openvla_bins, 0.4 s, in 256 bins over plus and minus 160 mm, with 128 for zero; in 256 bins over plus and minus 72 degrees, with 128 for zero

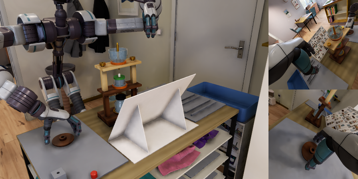R -327 209 971, 5 92 39, 86 -24 46, 111, tips 21 -8 153, 30 124 155, 5 123 154. L 83 -316 1203, 3 92 38, -17 -37 91, 59, tips 21 -18 153, 34 -98 154, 9 -98 154. Base. Camera 588, -3 -93 -38

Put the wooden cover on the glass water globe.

128 136 131 128 128 128 199 128 136 128 128 121 128 128 119 128 128 128 128 128 128 128 128 128 128 128 128 128 128 128 128 128 128 128 128
